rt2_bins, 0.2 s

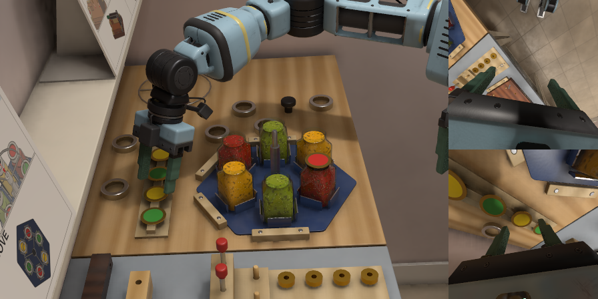R 582 -581 52, 33 3 -94, -11 99 0, 61. L 431 -32 252, 0 0 -100, 0 100 0, 110. Base. Camera 1119 285 805, -52 -64 -57, -74 66 -6

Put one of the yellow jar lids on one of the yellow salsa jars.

0 128 127 127 128 128 128 114 128 128 128 128 128 128 0 128 128 128
